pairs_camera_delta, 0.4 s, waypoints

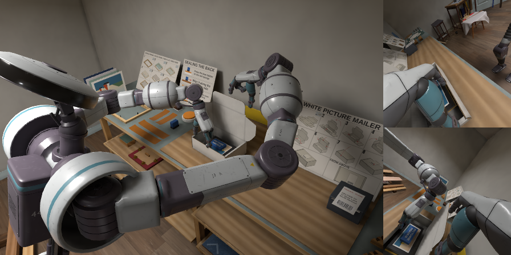R 226 -139 1250, -8 69 72, -66 -57 48, 68, tips 21 -2 154, 21 118 155, 8 54 93. L 57 62 1401, -3 74 68, -58 -57 59, 70, tips 21 5 153, 21 -118 154, 8 -54 93. Base. Camera 938, -9 -82 -57

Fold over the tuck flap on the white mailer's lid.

R: position x=+3 y=+4 z=+5 thumb thumb_x=+0 thumb_y=+0 thumb_z=+0 index index_x=+1 index_y=+1 index_z=+0 middle middle_x=+0 middle_y=+0 middle_z=+0 | L: position x=+0 y=+4 z=+4 rotation rx=-1.0 ry=+0.4 rz=-0.4 grip=-15 thumb thumb_x=+0 thumb_y=-7 thumb_z=+2 index index_x=+0 index_y=+0 index_z=+0 middle middle_x=+0 middle_y=+0 middle_z=+0 | base forward=+0 left=+0 turn_left=+0.0
